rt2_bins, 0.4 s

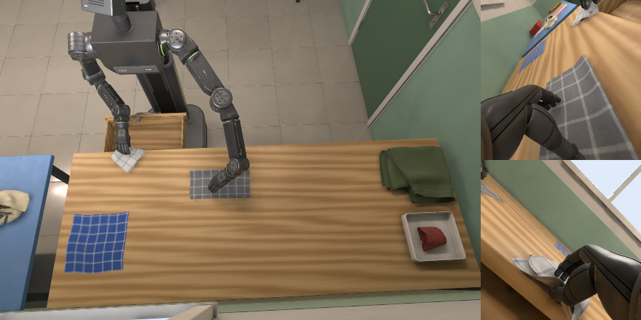R 403 -101 801, 50 2 -86, 86 3 50, 17, tips 13 25 104, 18 54 105, 4 55 105, -11 52 102, -23 53 92. L 595 354 802, 0 0 -100, -34 94 0, 81, tips 12 10 103, 18 -89 104, 3 -90 105, -11 -91 102, -23 -85 87. Base. Camera 1063 432 2217, -38 2 -92, 5 100 0

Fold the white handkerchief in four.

0 130 128 127 127 124 128 206 128 132 128 128 127 128 128 127 128 128 124 128 128 124 128 128 128 128 128 128 128 0 128 128 128 128 128 128 128 128 128 128 128 128 128 128 128 128 128 128
